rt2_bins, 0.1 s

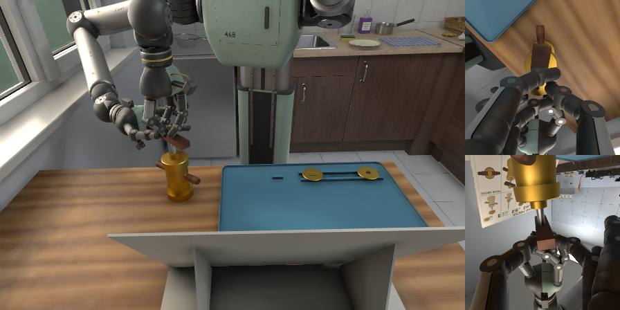R 518 -103 165, 33 94 0, -94 33 0, 17, tips 0 -14 144, 23 85 142, 0 21 146, -23 78 145. L 542 -57 195, -1 -1 -100, 93 -37 -1, 20, tips 0 12 142, 23 12 140, 0 -25 147, -23 9 140. Base. Camera 1038 292 505, -78 -31 -55, -35 94 -3

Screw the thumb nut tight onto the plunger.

0 128 128 128 128 128 128 250 128 128 128 128 128 128 128 128 128 128 128 128 128 128 128 128 128 126 245 128 128 128 128 128 128 128 128 128 128 128 128 128 128 128
